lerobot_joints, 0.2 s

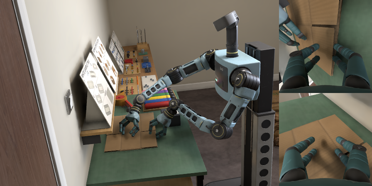R joints 65 23 -81 53 110 -31 40, 677 -52 840, 47 64 -60, 81 -58 2, 52, tips 19 -34 131, 19 34 131, -19 34 131, -19 -32 131. L joints 26 7 -52 98 -5 -81 47, 523 -9 832, 65 -7 -75, -75 9 -66, 34, tips 19 27 131, 19 -23 131, -19 -23 131, -19 27 131. Torso joints 676. Base. Camera 729 1647 1756, -8 -93 -37, -99 13 -11
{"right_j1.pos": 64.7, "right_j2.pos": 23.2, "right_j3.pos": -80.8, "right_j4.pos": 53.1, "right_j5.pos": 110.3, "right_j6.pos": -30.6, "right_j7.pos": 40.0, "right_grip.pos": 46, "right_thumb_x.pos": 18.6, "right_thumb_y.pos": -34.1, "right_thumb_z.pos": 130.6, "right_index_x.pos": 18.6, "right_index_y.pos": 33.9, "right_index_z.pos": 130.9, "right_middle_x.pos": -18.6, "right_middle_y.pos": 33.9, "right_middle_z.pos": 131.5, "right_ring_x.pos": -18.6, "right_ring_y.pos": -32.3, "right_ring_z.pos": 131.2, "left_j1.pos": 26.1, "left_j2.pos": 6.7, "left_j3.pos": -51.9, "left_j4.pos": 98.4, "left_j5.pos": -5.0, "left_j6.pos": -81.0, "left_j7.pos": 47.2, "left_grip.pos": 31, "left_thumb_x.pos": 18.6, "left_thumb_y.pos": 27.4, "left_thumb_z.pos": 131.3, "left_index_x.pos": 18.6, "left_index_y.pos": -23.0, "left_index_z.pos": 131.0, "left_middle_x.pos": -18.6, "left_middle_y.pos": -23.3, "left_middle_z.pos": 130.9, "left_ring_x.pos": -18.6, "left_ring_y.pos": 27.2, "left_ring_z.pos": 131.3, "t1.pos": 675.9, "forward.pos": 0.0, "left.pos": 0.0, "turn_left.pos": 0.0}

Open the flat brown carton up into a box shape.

{"right_j1.pos": 64.0, "right_j2.pos": 22.2, "right_j3.pos": -80.2, "right_j4.pos": 51.1, "right_j5.pos": 111.3, "right_j6.pos": -31.7, "right_j7.pos": 38.7, "right_grip.pos": 46, "right_thumb_x.pos": 18.6, "right_thumb_y.pos": -33.9, "right_thumb_z.pos": 130.3, "right_index_x.pos": 18.6, "right_index_y.pos": 34.0, "right_index_z.pos": 131.4, "right_middle_x.pos": -18.6, "right_middle_y.pos": 22.7, "right_middle_z.pos": 129.9, "right_ring_x.pos": -18.6, "right_ring_y.pos": -35.7, "right_ring_z.pos": 131.4, "left_j1.pos": 26.7, "left_j2.pos": 6.4, "left_j3.pos": -51.8, "left_j4.pos": 97.1, "left_j5.pos": -5.8, "left_j6.pos": -79.7, "left_j7.pos": 47.6, "left_grip.pos": 18, "left_thumb_x.pos": 18.6, "left_thumb_y.pos": 19.2, "left_thumb_z.pos": 130.4, "left_index_x.pos": 18.6, "left_index_y.pos": -23.2, "left_index_z.pos": 131.6, "left_middle_x.pos": -18.6, "left_middle_y.pos": -23.5, "left_middle_z.pos": 131.6, "left_ring_x.pos": -18.6, "left_ring_y.pos": 18.7, "left_ring_z.pos": 130.3, "t1.pos": 675.2, "forward.pos": -0.1, "left.pos": 0.0, "turn_left.pos": 0.0}
